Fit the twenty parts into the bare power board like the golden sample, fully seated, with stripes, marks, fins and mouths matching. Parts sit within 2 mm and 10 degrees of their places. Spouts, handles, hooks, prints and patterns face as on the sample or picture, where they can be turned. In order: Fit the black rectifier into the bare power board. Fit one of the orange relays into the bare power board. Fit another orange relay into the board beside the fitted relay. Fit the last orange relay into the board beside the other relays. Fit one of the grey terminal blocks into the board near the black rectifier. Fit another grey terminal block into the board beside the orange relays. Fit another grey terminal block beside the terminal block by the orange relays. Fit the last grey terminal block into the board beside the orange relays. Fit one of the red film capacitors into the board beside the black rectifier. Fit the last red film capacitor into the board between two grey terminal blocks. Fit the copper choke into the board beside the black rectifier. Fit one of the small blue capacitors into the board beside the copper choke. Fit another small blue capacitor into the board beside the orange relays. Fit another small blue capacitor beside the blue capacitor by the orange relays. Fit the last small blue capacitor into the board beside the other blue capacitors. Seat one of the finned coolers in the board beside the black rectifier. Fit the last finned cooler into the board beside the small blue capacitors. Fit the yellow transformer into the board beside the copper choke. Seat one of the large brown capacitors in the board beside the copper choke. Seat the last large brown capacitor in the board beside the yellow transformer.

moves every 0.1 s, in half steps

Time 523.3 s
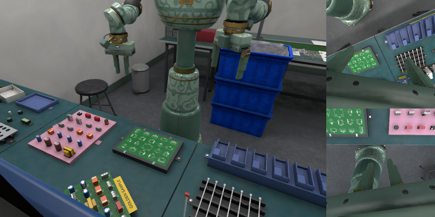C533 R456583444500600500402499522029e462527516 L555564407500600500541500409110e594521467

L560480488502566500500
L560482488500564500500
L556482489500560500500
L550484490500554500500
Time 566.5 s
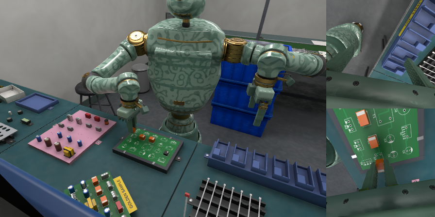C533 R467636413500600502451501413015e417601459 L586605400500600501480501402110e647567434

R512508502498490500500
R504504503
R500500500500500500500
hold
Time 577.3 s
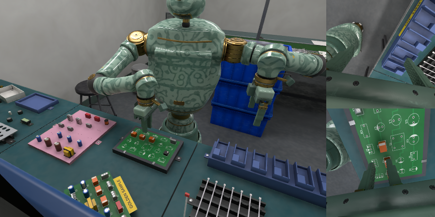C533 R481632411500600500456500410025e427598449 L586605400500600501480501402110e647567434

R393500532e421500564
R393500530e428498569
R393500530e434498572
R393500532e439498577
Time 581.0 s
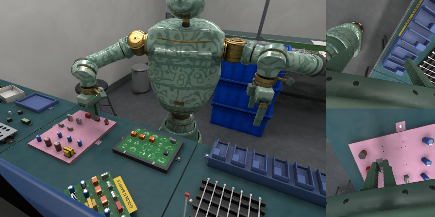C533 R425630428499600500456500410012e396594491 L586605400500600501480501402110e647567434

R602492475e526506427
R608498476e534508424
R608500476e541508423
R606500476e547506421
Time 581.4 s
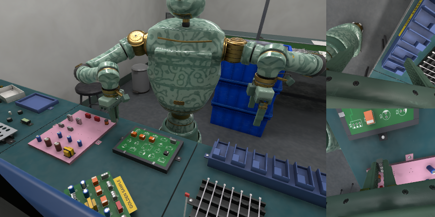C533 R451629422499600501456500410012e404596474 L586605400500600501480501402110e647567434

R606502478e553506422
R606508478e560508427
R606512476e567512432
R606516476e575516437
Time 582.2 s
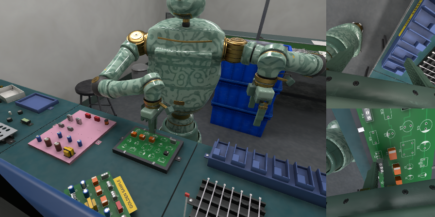C533 R490636412499600502455501411012e431600448 L586605400500600500480501402110e647567434

R514510498
hold
R500502500
hold
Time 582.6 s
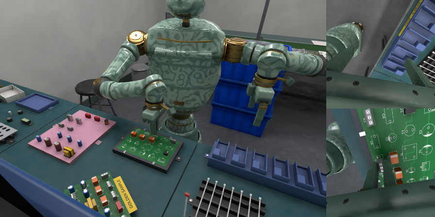C533 R491637412500600501455501411012e433602448 L586605400500600501480501402110e647567434

hold
R500508502
R500518502498498502500
R500516502
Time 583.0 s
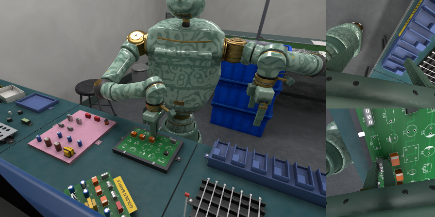C533 R491640412499600501456500410012e433604449 L586605400500600501480501402110e647567434

R500512502
R500510500
R500510500
R500508500
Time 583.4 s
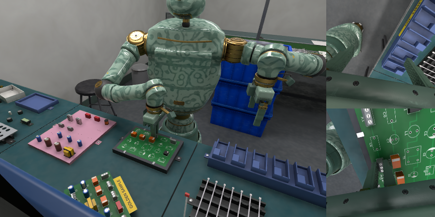C533 R491642412499600500456500410012e434606450 L586605400500600501480501402110e647567434

hold
hold
hold
R500504502500500500510
R500504502500500500507
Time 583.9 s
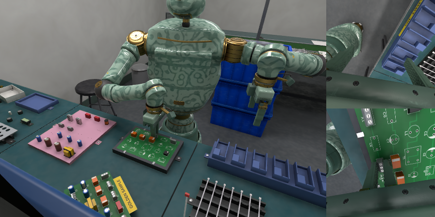C533 R491642412500600500456500410022e434606450 L586605400500600501480501402110e647567434

hold
hold
R500492500
R498480500
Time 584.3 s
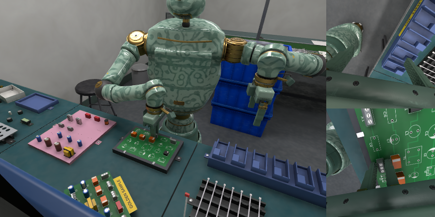C533 R491642412500600500456500410019e434606450 L586605400500600501480501402110e647567434

R488466502
R473456505e472468496
R449460507e458472511
R424474510e441480531
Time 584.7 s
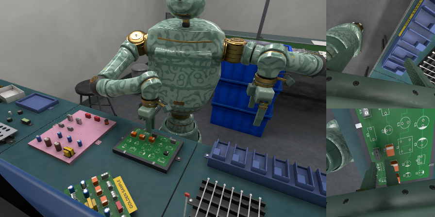C533 R487635413500600500456500410019e427600450 L586605400500600501480501402110e647567434

R408486512e435490546
R399496513e436498556
R395500512502500500506e440500561
R395498512e443498563
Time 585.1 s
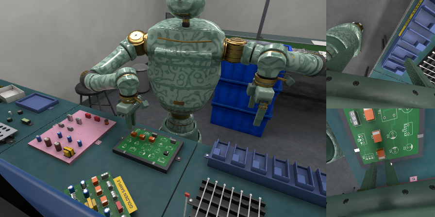C533 R466632415500600500456500410019e413599462 L586605400500600501480501402110e647567434

R395498514e451498564
R395500514500502502500e457498563
R395500512e462498561
R395500512e468496558
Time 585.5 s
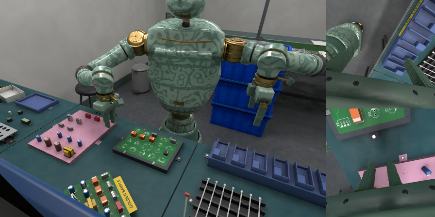C533 R441632419500600501455500411025e404599476 L586605400500600501480501402110e647567434

R395500512e473496555
R395502514e479498552
R395506514
R397508513
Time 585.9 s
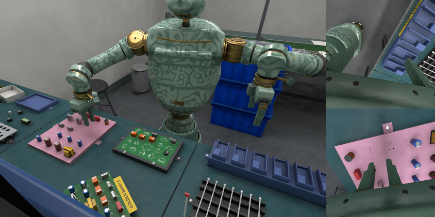C533 R417632422500600501456501410025e399598488 L586605400500600500480500402110e647567434

R402508511
R410508510e495504522
R428506509e500508514
R455506506
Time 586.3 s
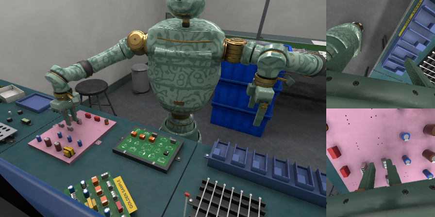C533 R399634424500600501456501410025e397598493 L586605400500600501480501402110e647567434

R477504505
hold
R498498500
hold
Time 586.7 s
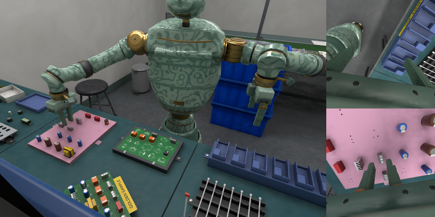C533 R395634425499600500456500410025e397599494 L586605400500600501480501402110e647567434

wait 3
R502498500
hold
R502500500
hold
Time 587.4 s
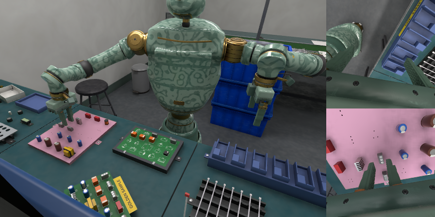C533 R395634425499600500455500410025e397599494 L586605400500600501480501402110e647567434

hold
R500516500
R500532500500500498500
R500536500
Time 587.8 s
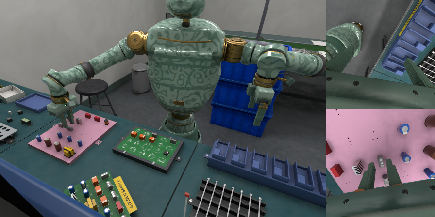C533 R395639424500600501455501410025e398601494 L586605400500600501480501402110e647567434

R500532500
R502522502
R500510502
hold
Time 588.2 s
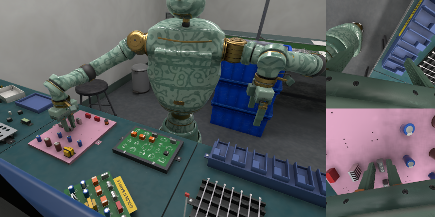C533 R395643424500600501456501410025e400604494 L586605400500600501480501402110e647567434

hold
R502498500500500500483
hold
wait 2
R500498500
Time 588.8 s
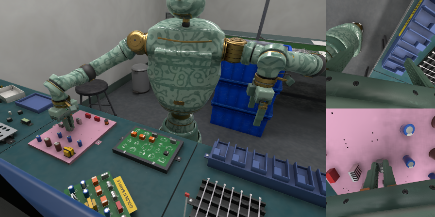C533 R395643424500600501456501410012e400604494 L586605400500600501480501402110e647567434

R500486500
R502470500
R512454502
R524446499
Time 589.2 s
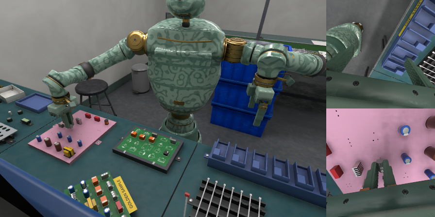C533 R396637424500600501456500410012e398600494 L586605400500600501480501402110e647567434

R549450496e492474487
R573460494e497482479
R592478494e501490474
R602492493e508498469
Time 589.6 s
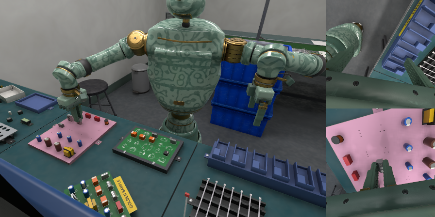C533 R408629423499600501455500411012e397595490 L586605400500600501480501402110e647567434

R606498492e513502461
R606498492e518504454
R604500492e523504449
R606500492e525504445
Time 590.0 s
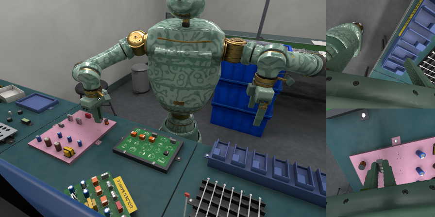C533 R434629421500600501455501411012e401596480 L586605400500600501480501402110e647567434

R606500492500500500500e532504440
R604502492e536504438
R604506494e542506439
R604512494e550512440
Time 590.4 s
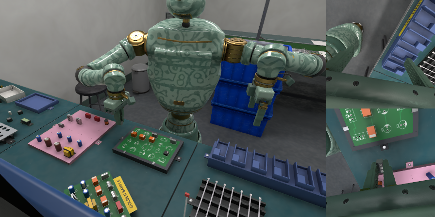C533 R454630419499600501455501411012e409597466 L586605400500600501480501402110e647567434

R602518493e558516443
R598520493e559518449
R581520495e554518461
R559518496e542518473
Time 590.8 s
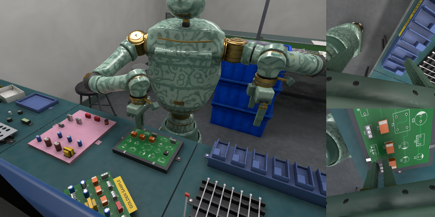C533 R476634417499600502455501411012e421600455 L586605400500600501480501402110e647567434

R534514499
R514510500
R504504501
hold
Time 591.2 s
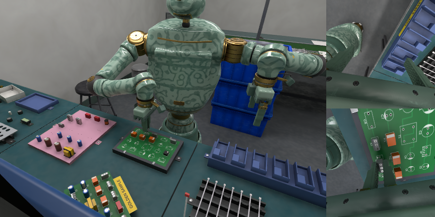C533 R482637417500600501455501411012e425602453 L586605400500600501480501402110e647567434

hold
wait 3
R498500502
hold
hold
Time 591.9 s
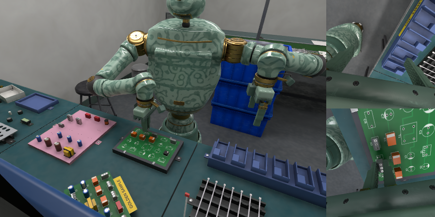C533 R482637417500600501455501411012e424602454 L586605400500600501480501402110e647567434

hold
R502508500
R502516500
R500516502
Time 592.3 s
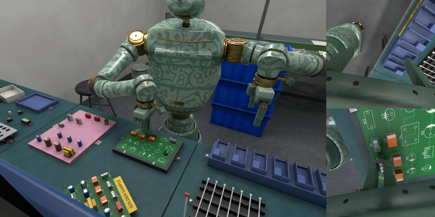C533 R482639417500600501455501411012e425604454 L586605400500600501480501402110e647567434

R500512502
R500512500498500500500
R500512500
hold
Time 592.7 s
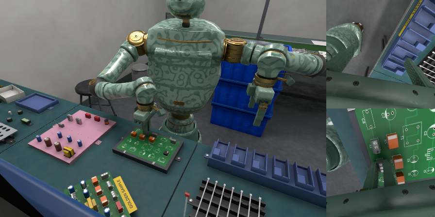C533 R482642417500600501455501411012e425606455 L586605400500600501480501402110e647567434

hold
hold
R500504500500500500510
R500504500500500500507
R500498502
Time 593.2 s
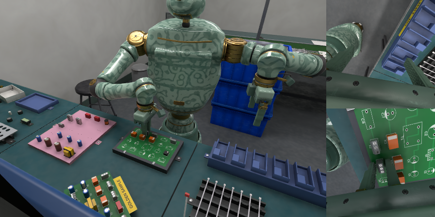C533 R482642417500600501455500411019e425607456 L586605400500600501480501402110e647567434

R500484502
R500474502
R494464501e491472489
R483456504e483466494
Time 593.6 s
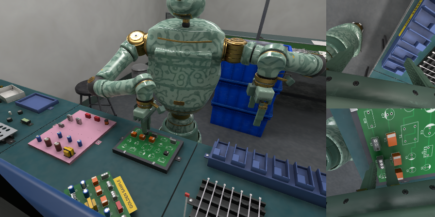C533 R481637417500600500455500411019e424603454 L586605400500600501480501402110e647567434

R463466505e470472510
R440482508e458484529
R418492511e447494547
R403496513502500500506e444498559
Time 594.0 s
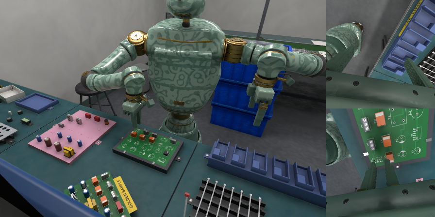C533 R469632418500600500455500411019e415599460 L586605400500600501480501402110e647567434

R397498515e447498566
R397498515500500502500e451498568
R397498515e457496567
R397500515e463496566
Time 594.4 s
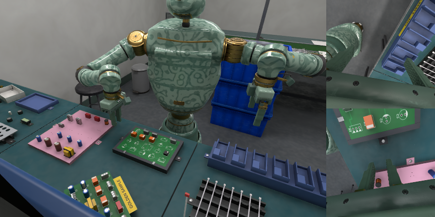C533 R449632421500600501455501411025e404598475 L586605400500600501480501402110e647567434

R397500515e468494562
R397500515e472492559
R395500512e478492556
R397500513e484492548
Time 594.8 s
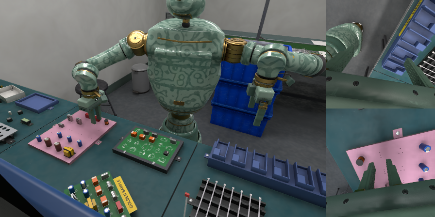C533 R424632425500600501455500410025e398597489 L586605400500600501480501402110e647567434

R399502515e486494545
R397504515e489496537
R397506515e494498531
R399508515e497500524
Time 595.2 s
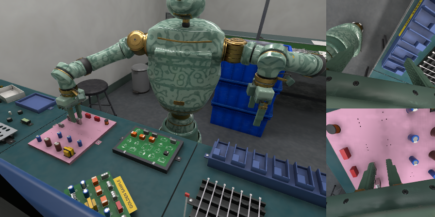C533 R401632428500600501456500410025e396596497 L586605400500600501480501402110e647567434

R407508514e498502514
R422510512e501506506
R443506507
R467504504
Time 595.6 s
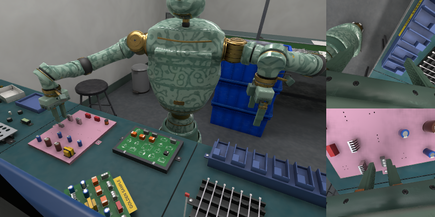C533 R384634431500600501456500410025e396596499 L586605400500600500480501402110e647567434

R486502502
hold
hold
hold
hold
